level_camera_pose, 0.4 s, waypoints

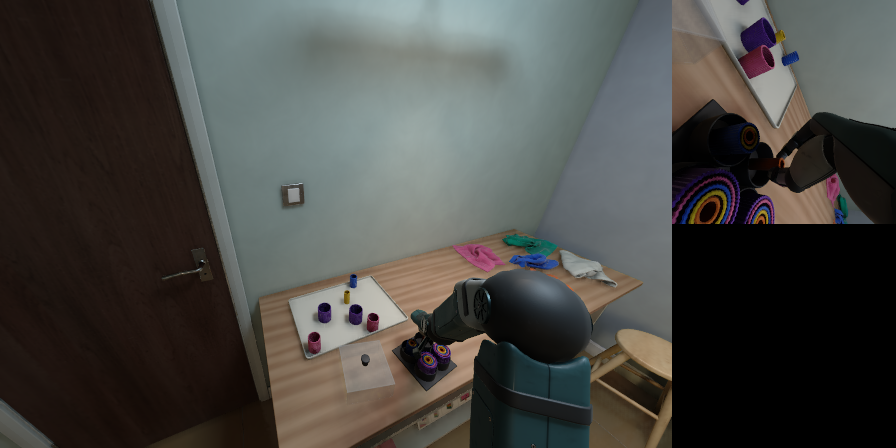R 310 680 527, 42 90 14, -28 -2 96, 5, tips 15 32 124, 16 59 125, 7 45 64. Base. Camera 1530, 0 44 90, 100 0 0
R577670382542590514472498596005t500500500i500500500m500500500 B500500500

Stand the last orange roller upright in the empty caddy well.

R577672382542590514472498596000t500506499i501494498
